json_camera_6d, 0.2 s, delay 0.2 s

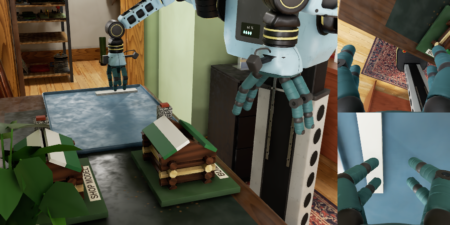R -205 -110 1644, 0 94 34, 39 31 -87, 43, tips 19 -30 131, 19 30 132, -19 30 131, -19 -30 131. L 193 4 772, -1 94 35, -72 -25 64, 112, tips 19 66 131, 19 -66 131, -19 -66 131, -19 66 131. Base. Camera 527, 1 -94 -35
{"right": {"position": [-0.205, -0.110, 1.644], "rotation": [0.921, -0.135, 0.364, 0.389, 0.315, -0.866], "gripper": 0.043, "thumb": [0.019, -0.030, 0.131], "index": [0.019, 0.030, 0.132], "middle": [-0.019, 0.030, 0.131], "ring": [-0.019, -0.030, 0.131]}, "left": {"position": [0.193, 0.004, 0.772], "rotation": [-0.690, 0.248, -0.680, -0.724, -0.251, 0.642], "gripper": 0.112, "thumb": [0.019, 0.066, 0.131], "index": [0.019, -0.066, 0.131], "middle": [-0.019, -0.066, 0.131], "ring": [-0.019, 0.066, 0.131]}, "base": [0.000, 0.000, 0.000]}

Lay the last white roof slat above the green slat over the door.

{"right": {"position": [-0.216, -0.113, 1.685], "rotation": [0.940, -0.107, 0.323, 0.340, 0.334, -0.879], "gripper": 0.044, "thumb": [0.019, -0.030, 0.131], "index": [0.019, 0.030, 0.131], "middle": [-0.019, 0.031, 0.131], "ring": [-0.019, -0.030, 0.131]}, "left": {"position": [0.193, 0.004, 0.772], "rotation": [-0.690, 0.248, -0.680, -0.724, -0.251, 0.643], "gripper": 0.112, "thumb": [0.019, 0.066, 0.131], "index": [0.019, -0.066, 0.131], "middle": [-0.019, -0.066, 0.131], "ring": [-0.019, 0.066, 0.131]}, "base": [0.000, 0.000, 0.000]}
